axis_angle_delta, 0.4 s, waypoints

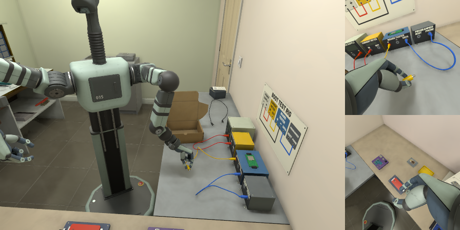R 483 -300 384, -37 65 -67, 81 -13 -57, 13, tips 12 22 104, 12 59 105, 5 36 62, -8 34 56. L 466 282 63, 49 -11 -87, -15 -99 4, 2, tips 12 -28 105, 13 -50 105, 5 -37 57, -8 -35 51. Base. Camera 1107 -145 788, -77 40 -49, 46 89 1

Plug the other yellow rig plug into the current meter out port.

right position: 0.0 0.0 0.0; rotation: -0.88 -0.47 -0.01 0.1
left position: -4.5 5.1 2.1; rotation: -0.08 0.00 1.00 26.3; gripper: 0.0; thumb: 0.1 -0.6 -0.2; index: 0.1 0.6 -0.2; middle: 0.0 0.0 0.0; ring: 0.0 0.0 0.0
base: 0.0 0.0 0.0
